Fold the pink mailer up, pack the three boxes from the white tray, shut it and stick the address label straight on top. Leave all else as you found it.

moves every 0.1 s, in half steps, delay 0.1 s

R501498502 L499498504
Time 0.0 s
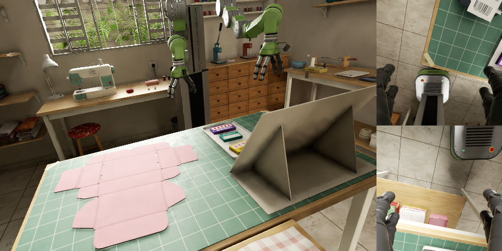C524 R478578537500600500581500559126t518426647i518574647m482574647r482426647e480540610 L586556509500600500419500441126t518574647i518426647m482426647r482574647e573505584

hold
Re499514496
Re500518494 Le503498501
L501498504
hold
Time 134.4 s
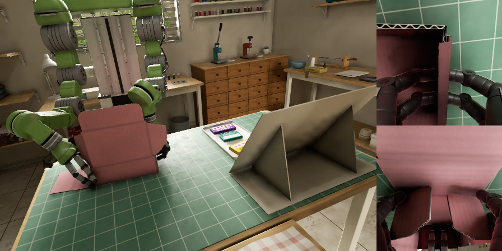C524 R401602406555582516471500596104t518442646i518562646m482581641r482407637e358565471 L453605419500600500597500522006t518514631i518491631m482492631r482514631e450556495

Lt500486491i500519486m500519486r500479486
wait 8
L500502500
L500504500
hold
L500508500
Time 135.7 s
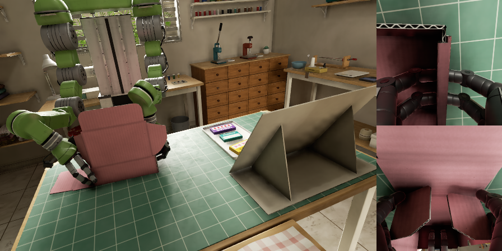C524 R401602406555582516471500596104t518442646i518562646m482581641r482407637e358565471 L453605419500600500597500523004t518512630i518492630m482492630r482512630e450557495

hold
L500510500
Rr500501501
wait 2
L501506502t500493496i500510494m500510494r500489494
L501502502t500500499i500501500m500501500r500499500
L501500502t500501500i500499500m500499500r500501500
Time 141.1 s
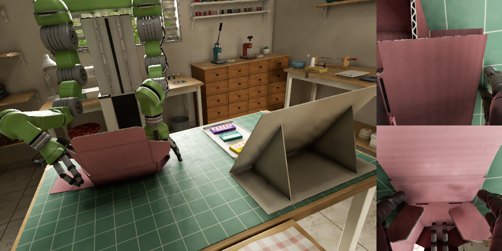C524 R393601405556582513478500597105t519443646i518564646m482579642r482408638e355565472 L458606418498600499598502521126t518574647i518429648m482429648r482574647e452557495

Lm500499500
L500514506503498490500i500499499m500499500
R500500500 L499526509505498483500i500499499m500499500
L497530510505498483500
L497532510m500501500
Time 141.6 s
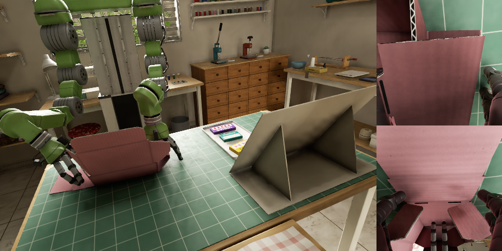C524 R393601405556582513478500597105t519443646i518564646m482579642r482408638e355565473 L458605419501600499598499522126t518574647i518426647m482426647r482574647e452557495

hold
Lm500503501
Li500504502m500504502
hold
Li500505503m500505502
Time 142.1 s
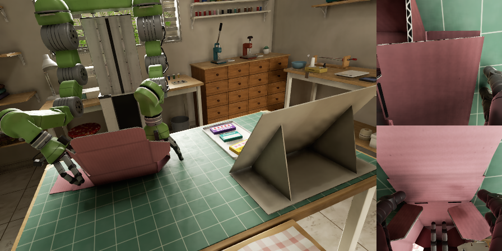C524 R393601405556582513478500597105t519443646i518564646m482579642r482408638e355565472 L459606419501600499598499522126t518574647i518424645m482424646r482574647e452557495

R495500498
Li500506503m500506502
hold
Li500506503
Li500506503
Rt500488500i500513498m500498502r500511505 Lm500506502
Rt499473495i500518495m500504499r500508503 Li500507503
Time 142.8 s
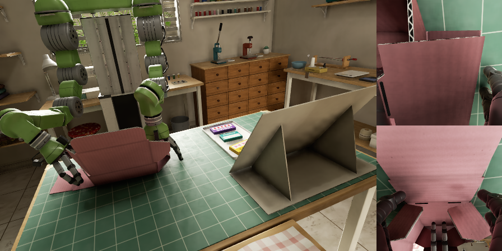C524 R392601405556582513478500597106t519443646i518565646m482579642r482408638e355565472 L459606419501600499598499522126t518574647i518425646m482425646r482574647e452557494

Rt499473492i500522491m500510495r500497496
Rt499478489i500520489m500515490r500489491
Rt500481486i500520487m500519487r500483488
Rt500486489i500515490m500515490r500487491
Lm500506503
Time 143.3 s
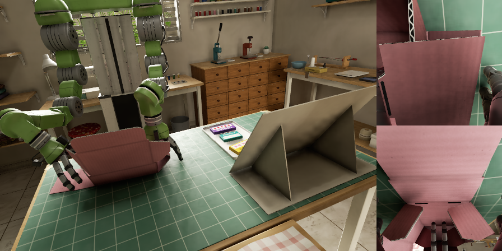C524 R392601405556582513478500597126t518405632i518596633m482597632r482403632e355565472 L458606419501600499598499522126t518574647i518425646m482426646r482574647e452557494

Rt500496497 Li500508503
Rt500498498
R498500494500498500500
R493502479500490500500 Li500508502
R490504465500480500500
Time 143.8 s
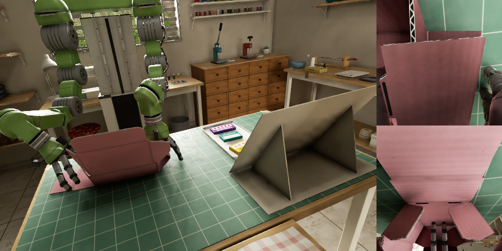C524 R392601404556582514476500597126t518399627i518601629m482603628r482397628e355564472 L458605419501600499597499522126t518574647i518425646m482426647r482574647e452557495

R497506461500476500500
R507508466500478500500 Li500508503
R519512481500484500500
R530514496498490501500 Lm500505502
R537512504 Li500508504
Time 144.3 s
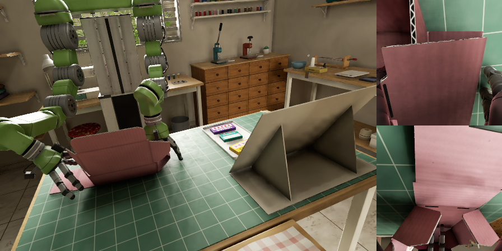C524 R393603397553582524459500591126t518400627i518601629m482603628r482397629e356558459 L458606419501600498597499522126t518574647i518426646m482426647r482574647e452557495

R536506511
R521504524500500500500
R504502535 Li500509504
R492502543
R487502547
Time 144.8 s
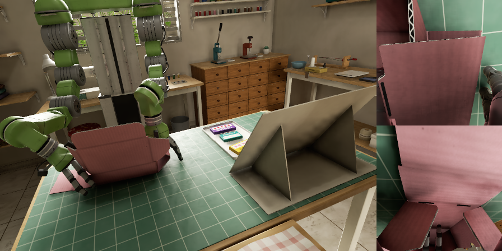C524 R400604402552582524458500591126t518400627i518601629m482603628r482397628e358561463 L458606419501600499598499522126t518574647i518425646m482426647r482574647e452557495

R488502543502502499500r500502501 Lm500506502
R491500535502506499500 Li500509503m500506501
R504500522502512499500r500502501
R516502515502518499500
R524502513500522500500 Li500510504
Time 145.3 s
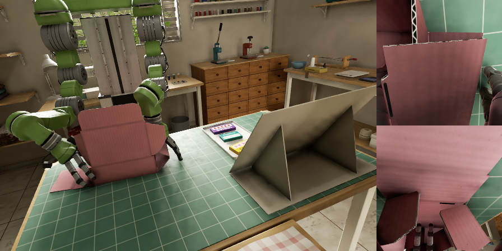C524 R398604411554582520465500594126t518400627i518601629m482603628r482399629e357565474 L458606419501600499598500521126t518574647i518425646m482426646r482574647e452557495

R525502510498522501500
R518500502500512500500e502516512 Le489506504
R510498492
R507496485r500499499 Lm500505503
R505494479r500498498
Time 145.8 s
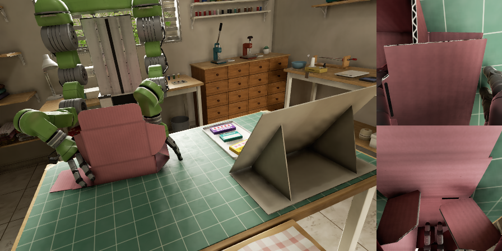C524 R401604411557582513479500598126t518400627i518601629m482603628r482400630e357569478 L458606419501600499598499522126t518574647i518425646m482426646r482574647e452557494

R503492478r500497497 Li500511504
R501492480
R502496487r500496497
Rr500495496 Li500512504
Rm500499501r500495496
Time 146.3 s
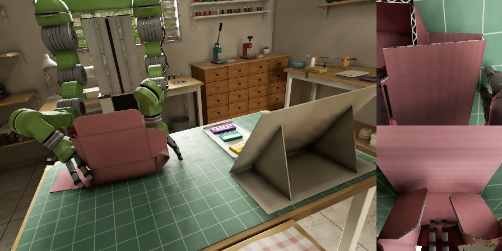C524 R402602407556582513477500597126t518400627i518601629m482603628r482399629e357567474 L458606419501600499598499522126t518574647i518425646m482426647r482574647e452557495

hold
L498530507507498485500i500512504
Rm500498501
R501502497 Li500512504
Rr500499499 Li500512504m500505502
hold
Li500512504
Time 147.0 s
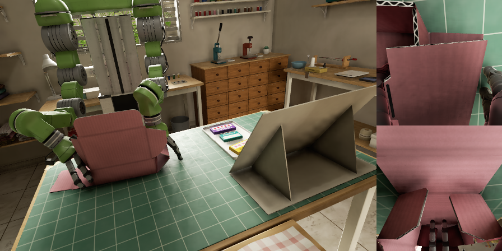C524 R402602407556582513477500597126t518400627i518601629m482600630r482396628e357567473 L458605419501600499598499522126t518574647i518426646m482426647r482574647e452557495

Rm500502499
Rt500500501i500499501m500500501r500501501
R501502497t500511510i500492507m500499502r500509508
Rt500518514i500488509m500499501r500512510 Lm500504501
Rt500517512i500487509m500489509r500513509
Ri500487508m500488510r500513509 Li500512504
Rt500505503i500486507r500513508
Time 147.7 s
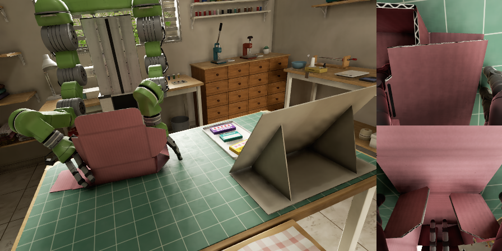C524 R401602407556582513477500597126t518417641i518589638m482600631r482407636e357567473 L458605419501600499598499522126t518574647i518426646m482427647r482574647e452557495

Ri500488506r500514508 Li500512504
R504504499i500491504m500494504r500514507
Ri500492502r500514506
Rt500501500r500512505
Lm500503502
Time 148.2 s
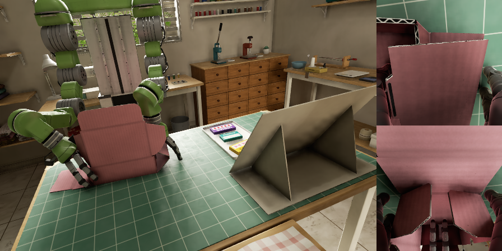C524 R401602407556582513477500597126t518420643i518573645m482594636r482423644e357567473 L458605419501600499598499522126t518574647i518426646m482427647r482574647e452557494

hold
hold
Lm500503501
R499502504501502502500 Lm500502501
R494500508501504502500 Li500512505
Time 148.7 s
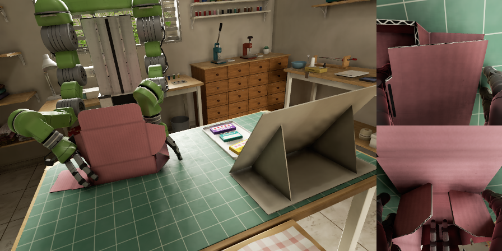C524 R401602407556582513477500597126t518421643i518571645m482593636r482424645e357567473 L458605419501600499598499522126t518574647i518426646m482427647r482574647e452557495

R494500506500504500500t500503501i500493501r500497499
R495500504m500495503r500498500
R494500500t500503501i500494501m500493504r500500501
R493500498t500504501i500496500m500492505
R495500498t500504501m500493504r500503502 Li500514505
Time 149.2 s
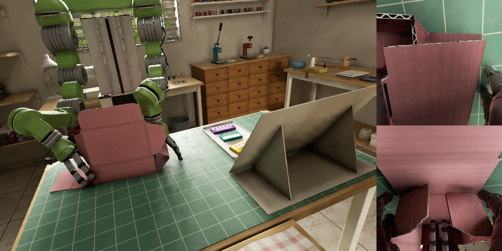C524 R400602408557582512479500598124t518424644i518565646m482588640r482420644e357567475 L458606419501600499598499522126t518574647i518425647m482425647r482574647e452557495

Rt500504501m500493504r500503502 Li500514504m500504501
R497502499
R499504498 Li500514504
R499508498
R501510497
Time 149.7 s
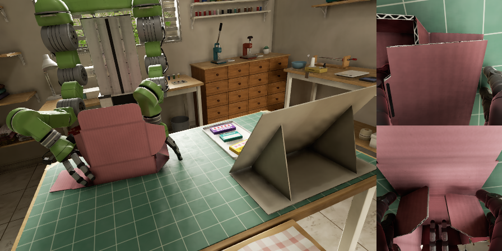C524 R399602408557582512479500598117t518429645i518562646m482583643r482421645e356567475 L458606419501600500598499522126t518574647i518426646m482426646r482574647e452557494

R501512497 Li500514505
R502512499t500506502m500497502r500499499
R502510499t500506501i500499501m500494503r500495496
R502510499i500499502m500492504 Lm500504502
Ri500498503m500491504r500496497
